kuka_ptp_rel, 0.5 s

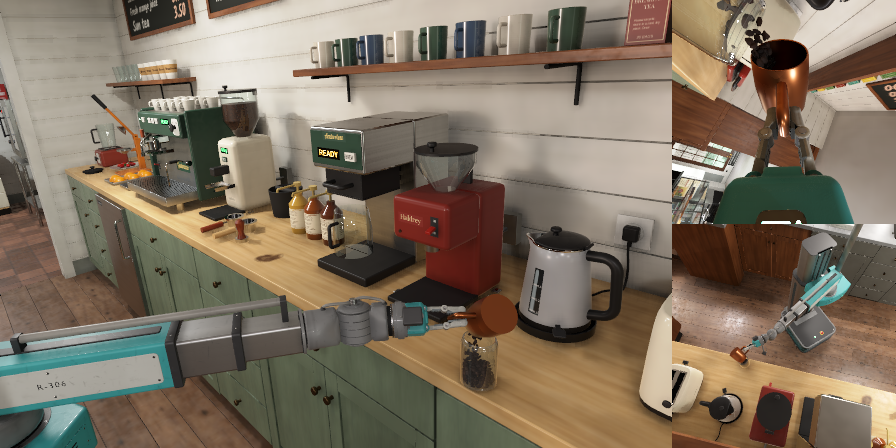R joints 76 89 89 -99 -14 148, 208 -835 169, 0 -100 4, 66 3 75, 10. Torso joints 562. Camera -547 -693 627, 94 9 -33, 7 -99 -7

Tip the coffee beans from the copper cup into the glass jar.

PTP_REL {A1 -1.59, A2 0.6, A3 0.6, A4 -0.63, A5 -3.52, A6 -9.44}
GRIP(0.0)
